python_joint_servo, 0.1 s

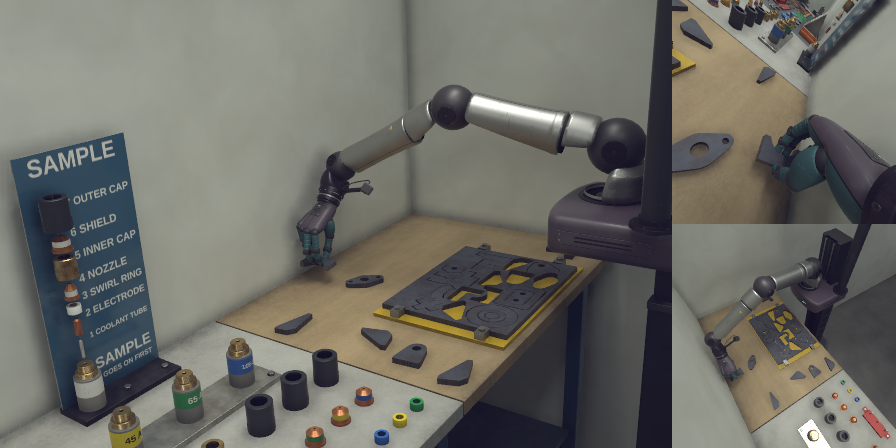R joints -11 78 -12 41 -124 -66 75, 699 197 57, 0 2 -100, 5 100 2, 16, tips 15 29 124, 24 59 125, 8 60 125, -10 40 58, -21 40 53. Torso joints 788. Base. Camera -361 1495 723, 58 -75 -33, -80 -59 -6
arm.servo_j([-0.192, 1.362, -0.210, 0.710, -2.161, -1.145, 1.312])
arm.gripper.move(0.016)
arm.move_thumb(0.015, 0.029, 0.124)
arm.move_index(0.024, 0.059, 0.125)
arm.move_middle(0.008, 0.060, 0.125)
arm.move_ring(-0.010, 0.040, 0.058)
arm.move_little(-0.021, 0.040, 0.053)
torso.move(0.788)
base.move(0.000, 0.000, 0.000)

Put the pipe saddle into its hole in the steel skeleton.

arm.servo_j([-0.193, 1.355, -0.212, 0.714, -2.162, -1.151, 1.315])
arm.gripper.move(0.001)
arm.move_thumb(0.018, 0.058, 0.113)
arm.move_index(0.021, 0.044, 0.119)
arm.move_middle(0.006, 0.045, 0.118)
arm.move_ring(-0.010, 0.041, 0.057)
arm.move_little(-0.021, 0.041, 0.052)
